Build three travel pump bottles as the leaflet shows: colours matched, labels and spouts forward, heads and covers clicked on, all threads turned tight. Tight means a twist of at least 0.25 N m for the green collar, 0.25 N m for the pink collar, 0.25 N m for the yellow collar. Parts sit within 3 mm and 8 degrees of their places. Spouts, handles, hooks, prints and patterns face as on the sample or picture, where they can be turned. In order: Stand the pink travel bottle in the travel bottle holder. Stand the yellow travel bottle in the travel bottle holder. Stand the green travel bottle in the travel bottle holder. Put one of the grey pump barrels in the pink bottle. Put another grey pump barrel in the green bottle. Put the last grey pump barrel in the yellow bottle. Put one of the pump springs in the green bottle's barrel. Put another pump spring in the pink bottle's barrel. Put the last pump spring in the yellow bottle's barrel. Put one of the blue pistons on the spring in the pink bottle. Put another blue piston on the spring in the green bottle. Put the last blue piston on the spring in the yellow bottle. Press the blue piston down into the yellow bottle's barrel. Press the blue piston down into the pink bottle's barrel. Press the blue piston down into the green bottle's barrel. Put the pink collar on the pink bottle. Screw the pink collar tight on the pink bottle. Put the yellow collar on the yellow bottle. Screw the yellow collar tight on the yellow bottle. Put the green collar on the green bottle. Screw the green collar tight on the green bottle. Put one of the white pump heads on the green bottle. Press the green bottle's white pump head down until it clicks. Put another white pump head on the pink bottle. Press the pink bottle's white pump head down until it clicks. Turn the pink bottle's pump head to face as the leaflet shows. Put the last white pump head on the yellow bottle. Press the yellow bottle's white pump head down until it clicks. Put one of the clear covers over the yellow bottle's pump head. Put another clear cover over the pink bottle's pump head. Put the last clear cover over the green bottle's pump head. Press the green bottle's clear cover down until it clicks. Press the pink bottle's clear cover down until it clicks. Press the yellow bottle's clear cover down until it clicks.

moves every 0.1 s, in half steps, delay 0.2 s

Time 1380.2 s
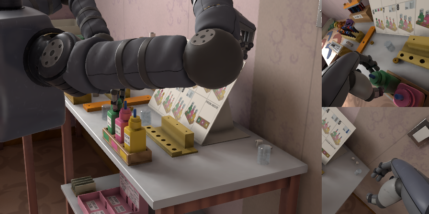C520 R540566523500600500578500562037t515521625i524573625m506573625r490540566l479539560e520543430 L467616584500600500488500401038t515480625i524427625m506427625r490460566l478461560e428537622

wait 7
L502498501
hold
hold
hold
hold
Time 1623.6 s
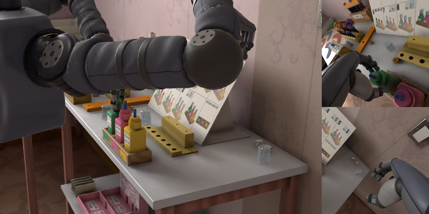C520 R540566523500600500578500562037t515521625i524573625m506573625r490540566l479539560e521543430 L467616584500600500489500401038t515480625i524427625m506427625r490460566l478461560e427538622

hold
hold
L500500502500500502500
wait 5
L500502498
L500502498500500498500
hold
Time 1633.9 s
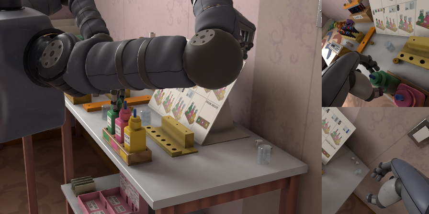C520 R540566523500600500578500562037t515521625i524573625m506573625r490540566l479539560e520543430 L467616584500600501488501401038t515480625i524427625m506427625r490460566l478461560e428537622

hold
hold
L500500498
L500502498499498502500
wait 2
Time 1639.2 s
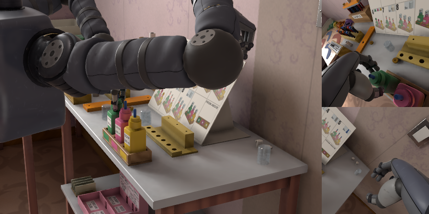C520 R540566523500600500578500562037t515521625i524573625m506573625r490540566l479539560e520543430 L467616584500600499488499401038t515480625i524427625m506427625r490460566l478461560e427537622

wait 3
L500500500501498498500
L500498500
hold
hold
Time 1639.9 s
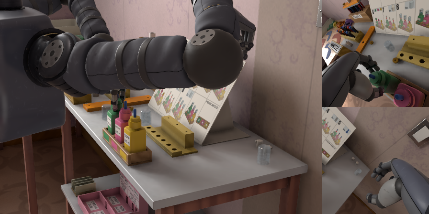C520 R540566523500600500578500562037t515521625i524573625m506573625r490540566l479539560e520543430 L467616584500600500488500401038t515480625i524427625m506427625r490460566l478461560e427537622

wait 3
L498500500500500502500
hold
L500500500
hold
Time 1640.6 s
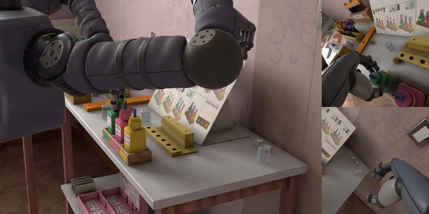C520 R540566523500600500578500562037t515521625i524573625m506573625r490540566l479539560e520543430 L467616584500600500489500401038t515480625i524427625m506427625r490460566l478461560e428537622

hold
hold
hold
L500502498500502500500
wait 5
L500498502498500500500
hold
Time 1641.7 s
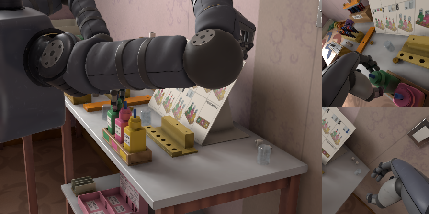C520 R540566523500600500578500562037t515521625i524573625m506573625r490540566l479539560e520543430 L467616584500600500488500401038t515480625i524427625m506427625r490460566l478461560e428537622

hold
hold
hold
L500500500500498498500
hold
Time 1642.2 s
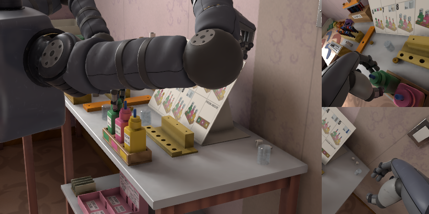C520 R540566523500600500578500562037t515521625i524573625m506573625r490540566l479539560e520543430 L467616584500600499488499401038t515480625i524427625m506427625r490460566l478461560e427537622

hold
L500500498502500500500
hold
hold
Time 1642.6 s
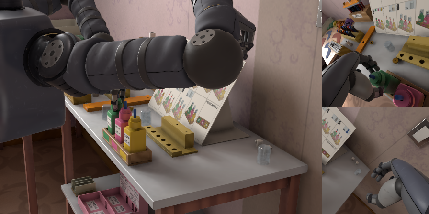C520 R540566523500600500578500562037t515521625i524573625m506573625r490540566l479539560e520543430 L467616584501600499489499401038t515480625i524427625m506427625r490460566l478461560e427538622

hold
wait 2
L500498502
L500498502500500502500
hold
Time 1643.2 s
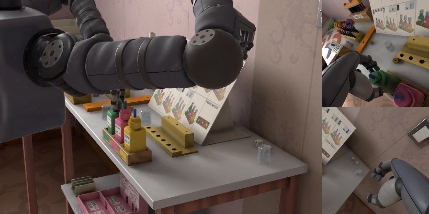C520 R540566523500600500578500562037t515521625i524573625m506573625r490540566l479539560e520543430 L467616584501600500489500401038t515480625i524427625m506427625r490460566l478461560e428537622

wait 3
L498502500
L498502499
hold
hold
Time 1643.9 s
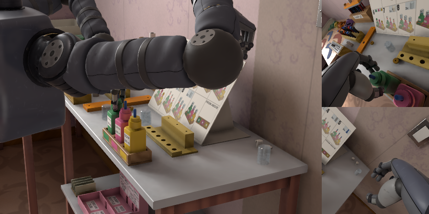C520 R540566523500600500578500562037t515521625i524573625m506573625r490540566l479539560e520543430 L467616584500600500489500401038t515480625i524427625m506427625r490460566l478461560e428537622

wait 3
L500500500498502499500
hold
L500500502
hold
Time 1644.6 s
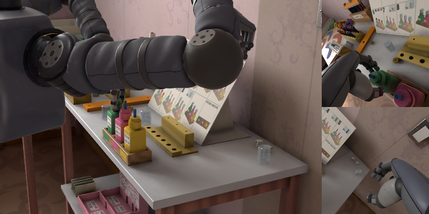C520 R541566523500600500578500562037t515521625i524573625m506573625r490540566l479539560e520543430 L467616584500600500488500401038t515480625i524427625m506427625r490460566l478461560e427538622

hold
hold
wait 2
L500498498500498502500
hold
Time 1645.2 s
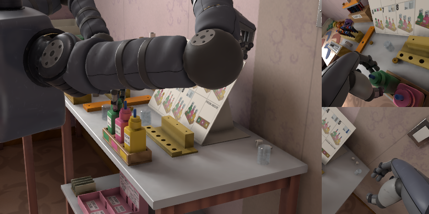C520 R540566523500600500578500562037t515521625i524573625m506573625r490540566l479539560e520543430 L467616584500600499488499401038t515480625i524427625m506427625r490460566l478461560e427538623

hold
L498500500502500500500
hold
hold
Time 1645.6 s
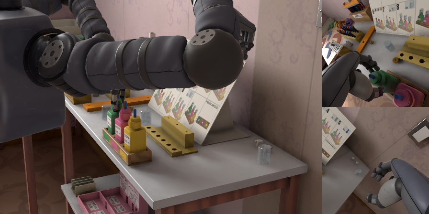C520 R541566523500600500578500562037t515521625i524573625m506573625r490540566l479539560e520543430 L467616584500600500489499401038t515480625i524427625m506427625r490460566l478461560e428538622

L500500500
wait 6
L500500502
L500500502498500499500
hold
hold
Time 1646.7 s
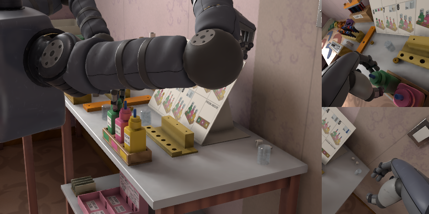C520 R540566523500600500578500562037t515521625i524573625m506573625r490540566l479539560e520543430 L467616584500600500489500401038t515480625i524427625m506427625r490460566l478461560e428538622

hold
hold
L500500498502502500500
hold
L500500500502500501500
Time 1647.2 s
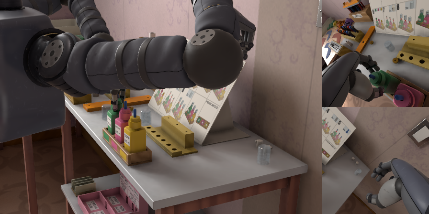C520 R540566523500600500578500562037t515521625i524573625m506573625r490540566l479539560e520543430 L467616584500600499489499401038t515480625i524427625m506427625r490460566l478461560e427538623

L500500500
L500500500500500500500
hold
L498500500
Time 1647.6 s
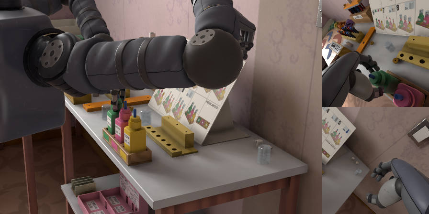C520 R540566523500600500578500562037t515521625i524573625m506573625r490540566l479539560e520543430 L467616584500600501488501401038t515480625i524427625m506427625r490460566l478461560e428538622

hold
hold
hold
L500500500498500500500
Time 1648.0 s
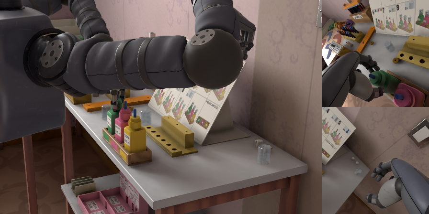C520 R540566523500600500578500562037t515521625i524573625m506573625r490540566l479539560e520543430 L467616584500600500488500401038t515480625i524427625m506427625r490460566l478461560e428538622

hold
hold
hold
hold
L500498500500498500500
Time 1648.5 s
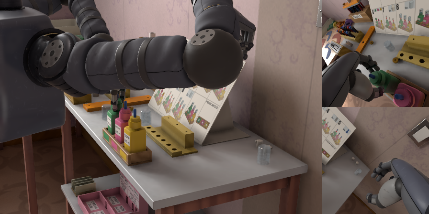C520 R540566523500600500578500562037t515521625i524573625m506573625r490540566l479539560e520543430 L467616584500600500488500401038t515480625i524427625m506427625r490460566l478461560e427538622

hold
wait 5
L498502500502500500500
hold
L500500500
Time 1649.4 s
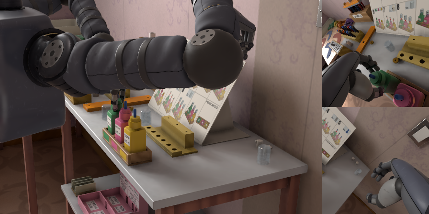C520 R540566523500600500578500562037t515521625i524573625m506573625r490540566l479539560e520543430 L467616584500600500489500401038t515480625i524427625m506427625r490460566l478461560e427538622

hold
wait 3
L500500500500502500500
hold
hold
